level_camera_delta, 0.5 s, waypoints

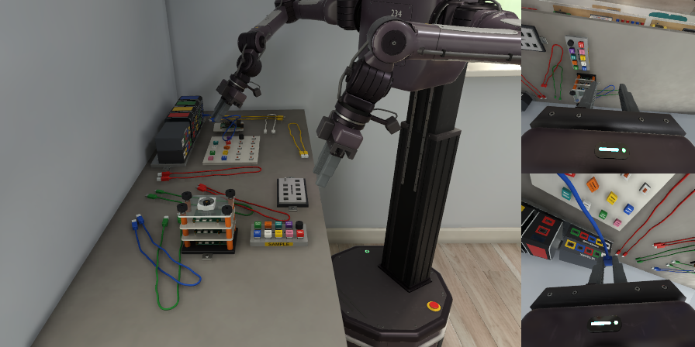R -166 479 1325, -58 80 -17, 50 18 -85, 15. L 111 391 725, -38 93 1, -1 0 -100, 40. Base. Camera 640, -1 47 88, 100 3 0

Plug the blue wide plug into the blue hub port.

R458588518481563494485 L500500497499500500500 B500500500
